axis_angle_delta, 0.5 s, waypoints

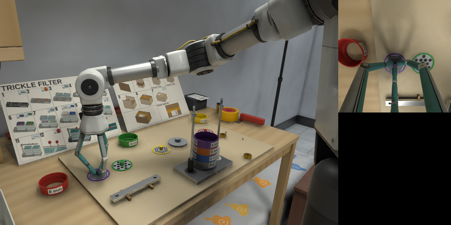R 589 -229 847, 0 0 -100, -90 -43 0, 9, tips 0 -10 199, 10 6 199, -9 6 199. Base. Camera 209 391 1301, 22 -92 -33, -97 -24 2

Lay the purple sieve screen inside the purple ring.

position: -1.0 -0.8 3.7; gripper: 0.0; thumb: 0.0 0.5 -0.2; index: -0.9 -0.5 -0.3; middle: 0.8 -0.5 -0.3
